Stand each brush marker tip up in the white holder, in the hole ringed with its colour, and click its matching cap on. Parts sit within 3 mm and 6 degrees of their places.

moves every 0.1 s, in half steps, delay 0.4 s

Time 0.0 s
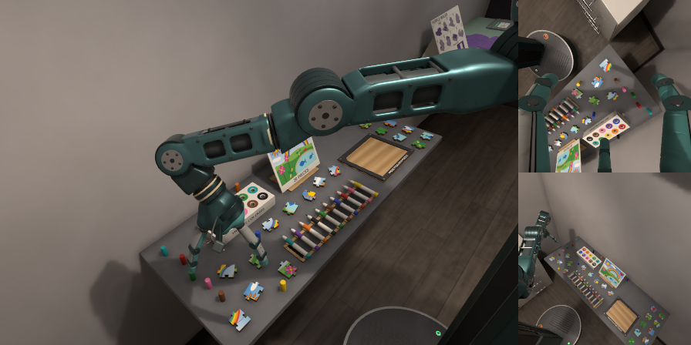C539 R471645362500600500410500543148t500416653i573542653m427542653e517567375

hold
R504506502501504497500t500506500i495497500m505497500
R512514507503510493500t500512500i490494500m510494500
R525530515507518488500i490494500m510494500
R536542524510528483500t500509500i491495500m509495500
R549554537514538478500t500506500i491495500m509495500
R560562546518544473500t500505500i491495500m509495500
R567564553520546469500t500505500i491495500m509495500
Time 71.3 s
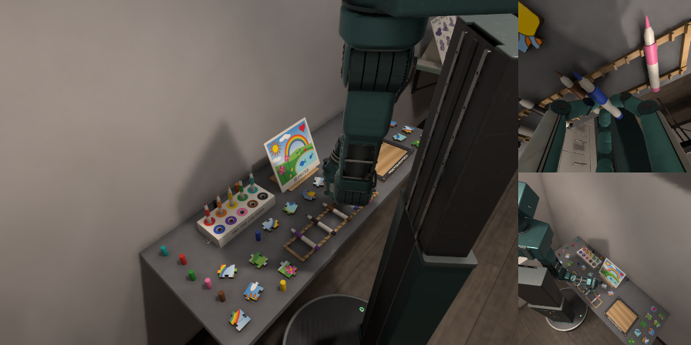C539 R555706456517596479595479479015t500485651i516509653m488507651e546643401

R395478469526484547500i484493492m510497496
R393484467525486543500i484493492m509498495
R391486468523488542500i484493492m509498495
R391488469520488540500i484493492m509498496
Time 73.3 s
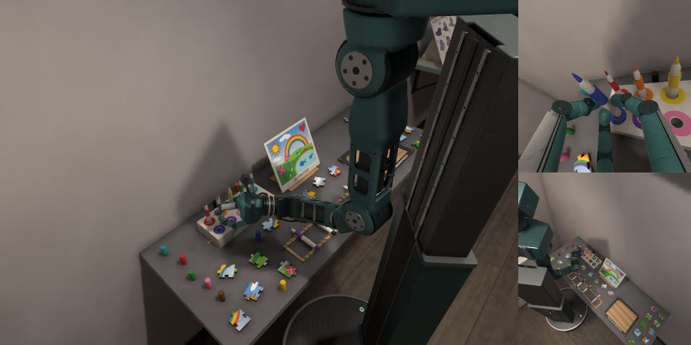C539 R452692429412542522548579539014t500486652i516509653m489506651e549643385

Ri486495494m505500498
Ri486495494m505500498
Ri486495494m505500498
Ri486495494m505500498
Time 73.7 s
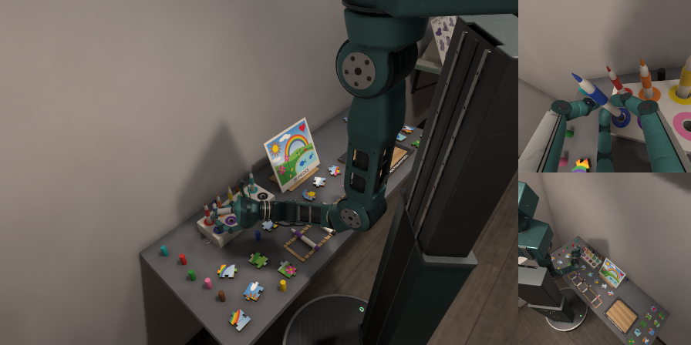C539 R451694429412542522548579539014t500485652i516509653m489506651e547643386

Ri486495493m505500498
R500500500500500498500i485495493m505500498
R502502500499500496500i485495493m505500498
R502504501497500495500t501504498i486496494m505500498
R502510501t501504498i486496494m505500498
R500514500497500497500t501504498i486495494m505500498
R500520500t501504498i486495494m505500498
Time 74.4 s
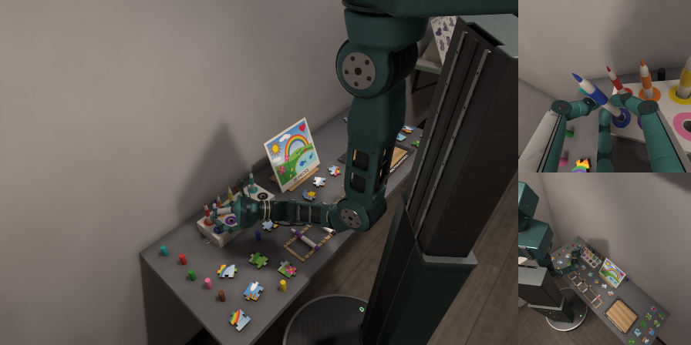C539 R451694429412543522548578539014t500485652i516509653m489506651e548643386

R500524500t501504498i486495494m505500498
R500526500t501504498i486495494m505500498
R500526500t501504498i486495493m505500498
R500524500t501505498i485495493m506500498
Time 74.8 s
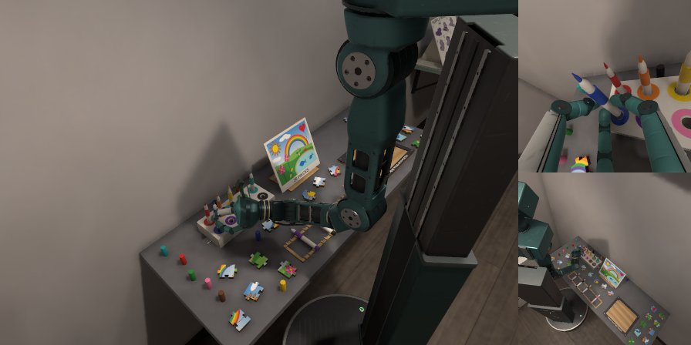C539 R451696429414546521550578538015t500485652i516509653m489506651e547643387

R500520500t501504498i485495493m505500498
R500512500t501504498i486495494m505500498
Rt501505498i485495494m505500498
Rt501506497i484494492m506500497
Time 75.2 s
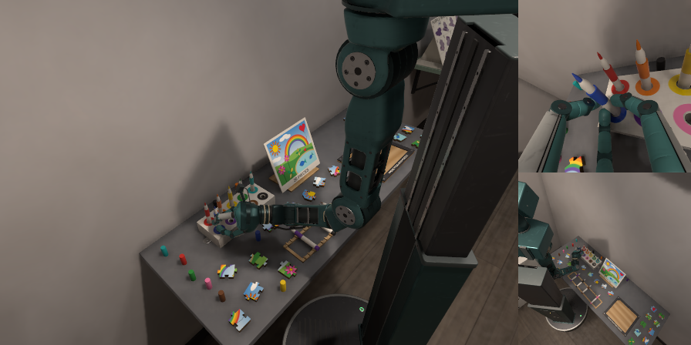C539 R451702429414546521550578538015t500485651i516509653m489507651e543644390

Rt501507497i483494492m507500497
Rt501505498i486495494m506500498
R500508502t500502499i495498498m502500499
Rt500499500i501500500m499500500
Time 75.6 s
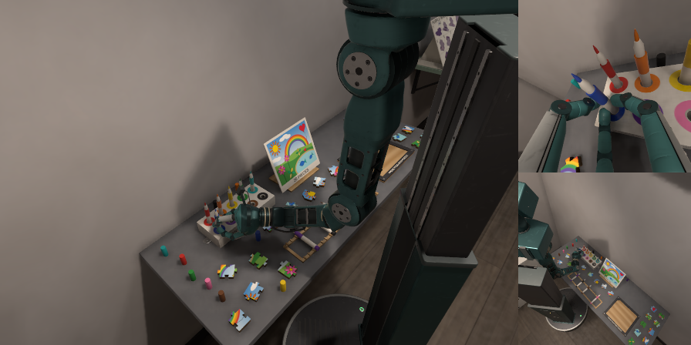C539 R451703429413546520550578538014t500485651i517510653m489506651e543644391

R500504502t500498500i501501500m498501500
R500500502t500497500m496502500
R500496502t500497500i501500499
R500492502t500494500i504502499m490506501
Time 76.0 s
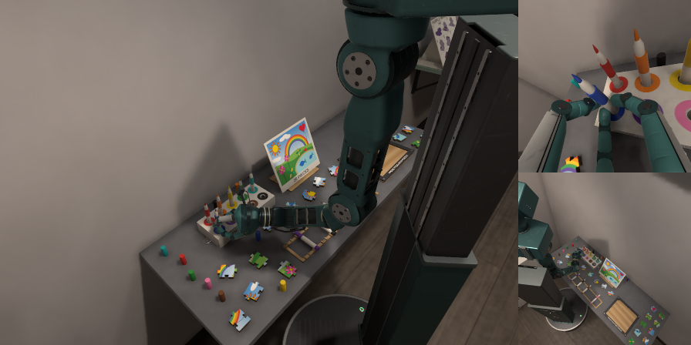C539 R451703429413546520550578537014t500486651i517510653m490506651e542644391

R504490499t500493501i505503499m487508502
R507490496t500493501i503502500m486508502
R515488494m494503501
R523486494i499500500
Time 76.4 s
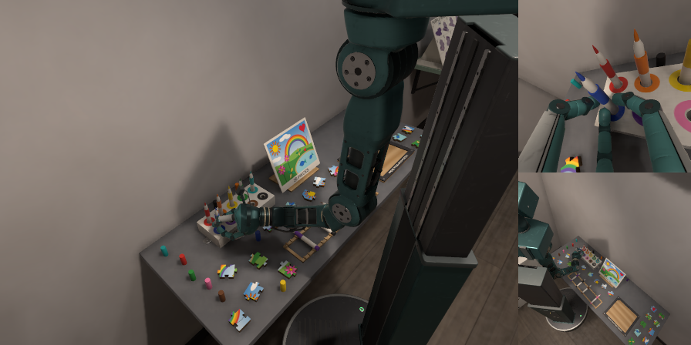C539 R451703429414546520551578537019t500483651i519511653m489507650e543644390

R529484493m502499500
R531484492
R521490495
R508496498
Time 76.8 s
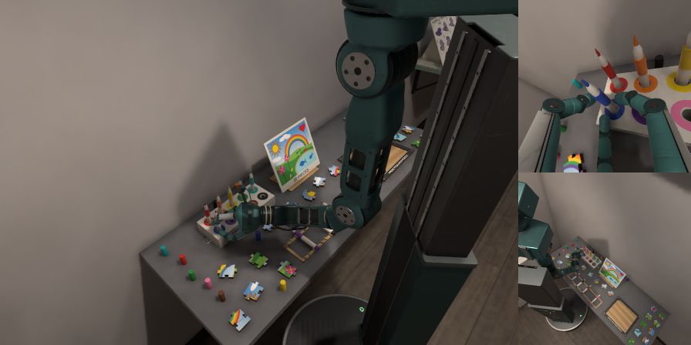C539 R453700428414546521551578537036t500475652i523513653m476514652e547643387

hold
hold
hold
R500494500500496498500t500502500i498499500m502499500
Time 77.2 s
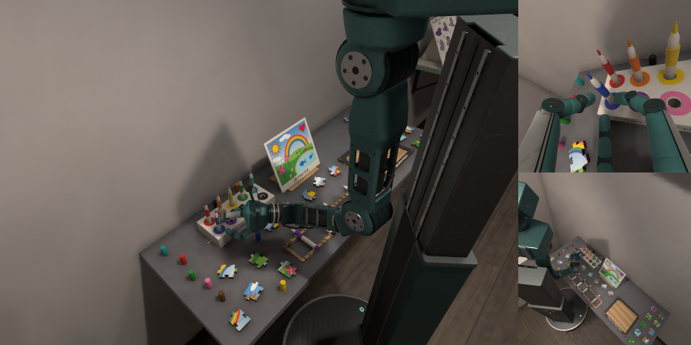C539 R458698427414546521550578538035t500475652i523513653m478513652e550643382

R502488501497490495500t500503499i496497498m503498499
R511484501491480488500t500501500i498499500m501499500
R519484501487474481500t500502499i496498499m503498499
R539488500482470469500t500499501i501500501m500500501
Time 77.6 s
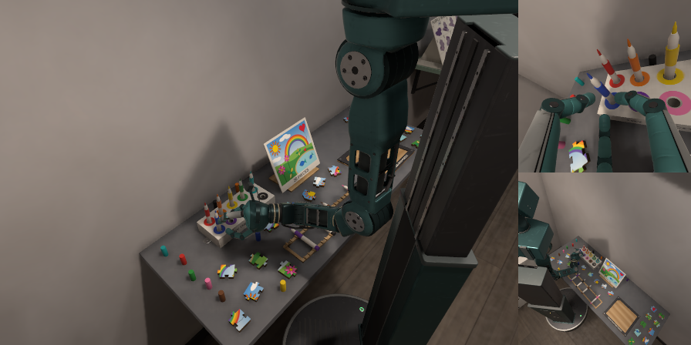C539 R458698427414546520550578538035t500475652i522513653m478513652e550643382

R561494497479470458500
R581502496479474448500t500499501
R591508494480482443500
R599510492481492439500
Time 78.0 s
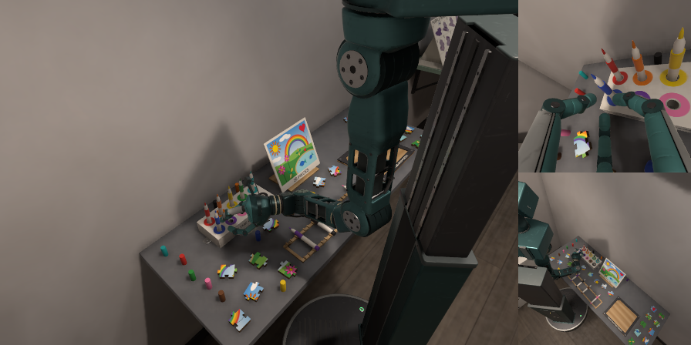C539 R461695427417556504553575540029t500477652i519511652m480511652e548643382

R600510489483498438500
R598510490484506438500
R592510489487514439500
R584510489489520441500
